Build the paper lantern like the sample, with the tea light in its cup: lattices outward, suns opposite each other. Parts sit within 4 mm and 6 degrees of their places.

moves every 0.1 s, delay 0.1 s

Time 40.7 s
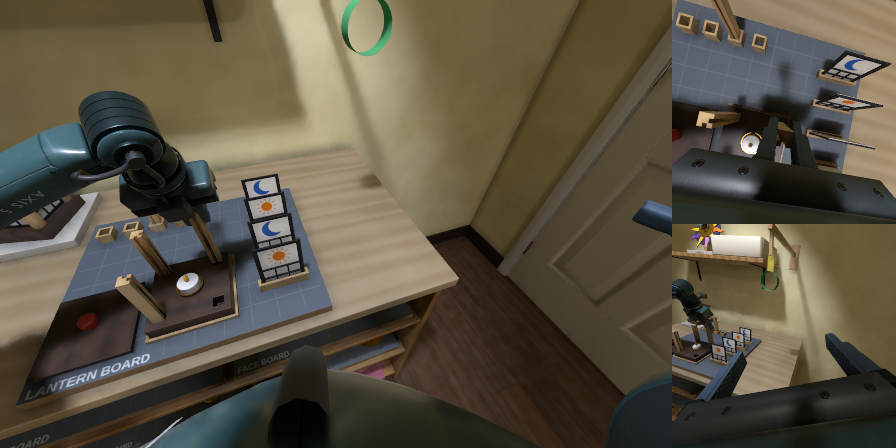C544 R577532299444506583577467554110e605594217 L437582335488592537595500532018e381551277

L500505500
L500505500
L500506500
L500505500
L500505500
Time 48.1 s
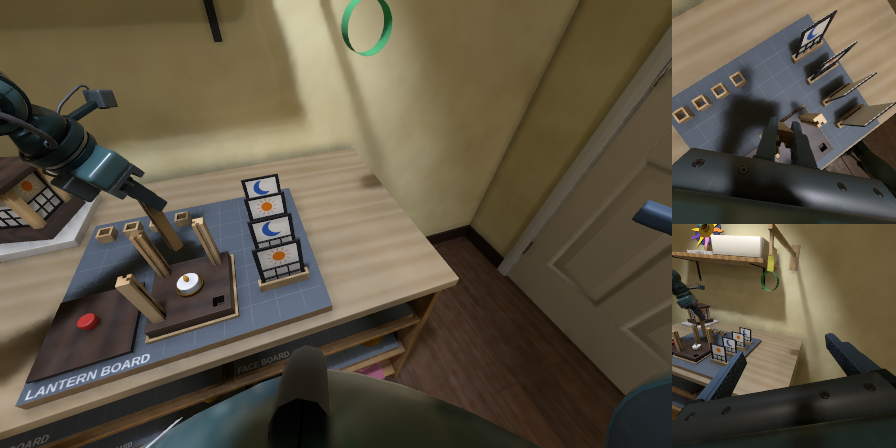C544 R577532299444506583577467554110e605594217 L423572334520592534587500450018e369545258

L526492474500519499500
L526493474500519499500
L526494474499519500500
L526494474499519500500
L525498475500519500500
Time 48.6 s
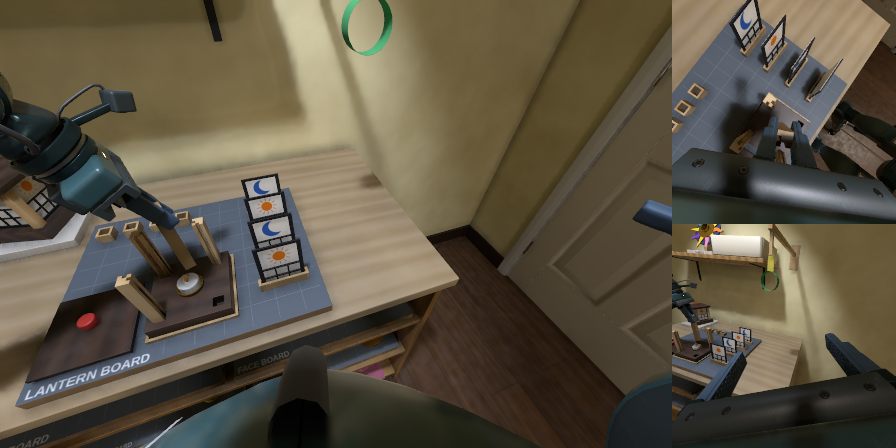C544 R577532299444506583577467554110e605594217 L437568320531592525564499423018e369544258

L522504477500519500500
L516515482499518499500
L511523488499516499500
L505524494500511500500
L502520498500507500500
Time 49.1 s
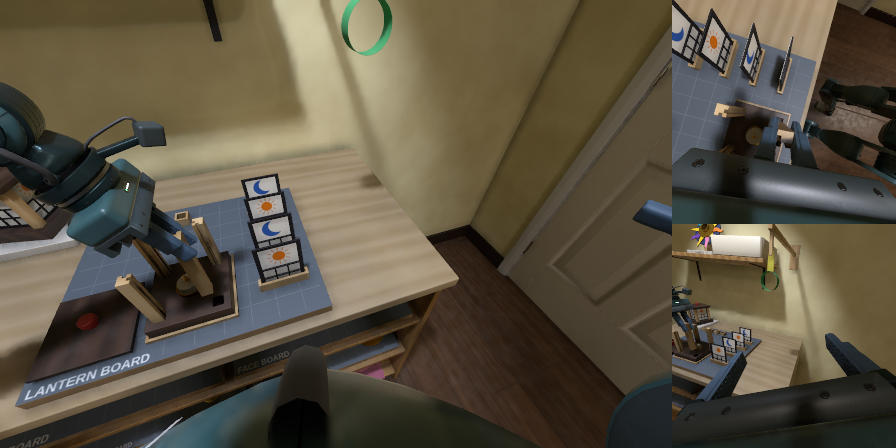C544 R577532299444506583577467554110e605594217 L446575310538592513536498407018e370547259

L501511499
L500503500500501500500
hold
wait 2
L501501501
L502503501
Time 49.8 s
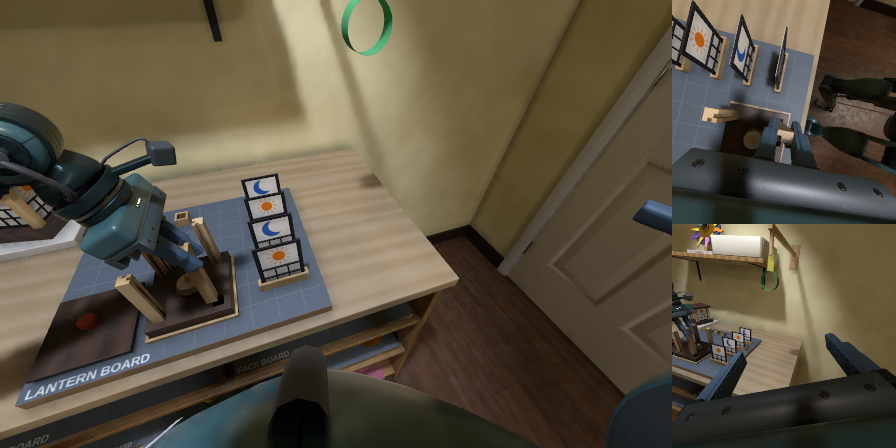C544 R577532299444506583577467554110e605594217 L447579310538592511532498405018e370549258

L503504502
L503505502
L502505501
L501505501
L500506500
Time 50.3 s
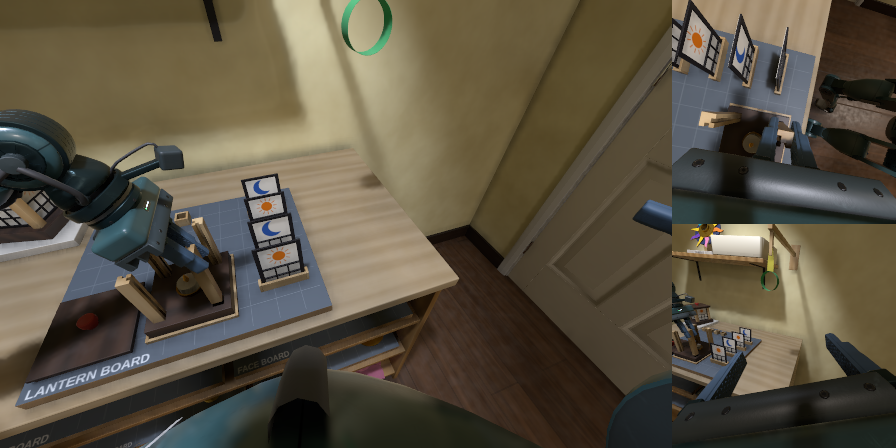C544 R577532299444506583577467554110e605594217 L448581311538592511532498405018e370550259

L500506500
L500505500
L500505500
L500506500
L500506500
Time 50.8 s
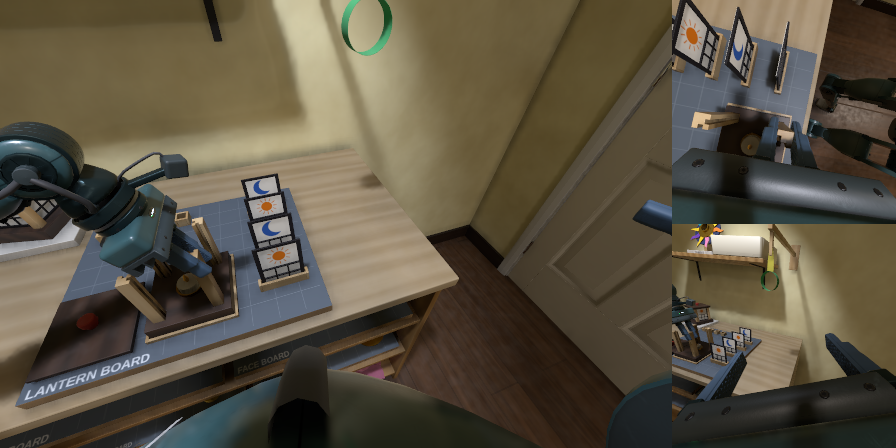C544 R577532299444506583577467554110e605594217 L448584311538592511532498405018e370551258

L500506500
L500506500
L500506501
L500505501
L500504500
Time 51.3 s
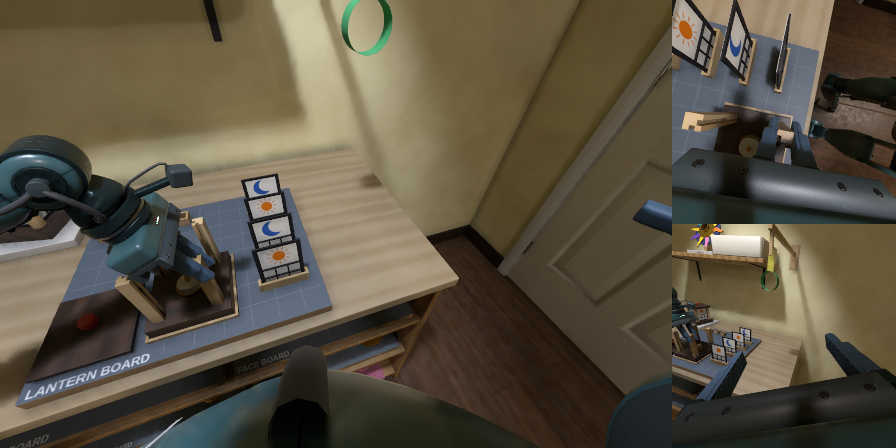C544 R577532299444506583577467554110e605594217 L448587311538592511532498405018e370552258

hold
L500502500
hold
hold
L500500500
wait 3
L500500500500500500511
hold
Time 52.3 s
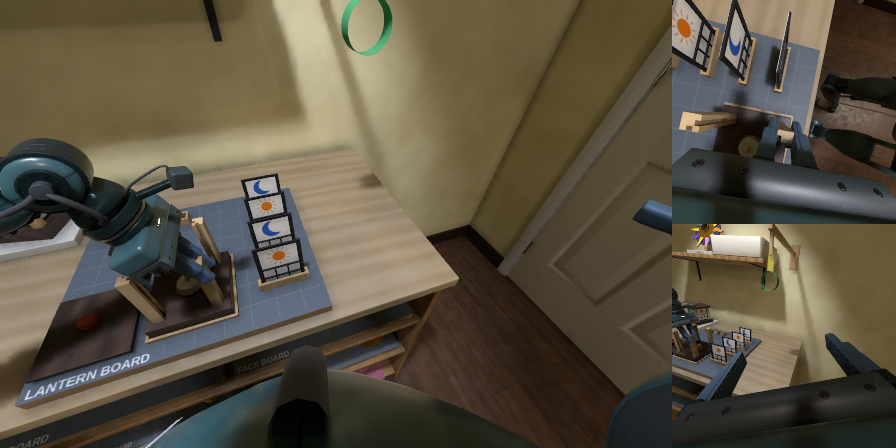C544 R577532299444506583577467554110e605594217 L448588311538592511532498405018e370552258

hold
hold
hold
hold
hold
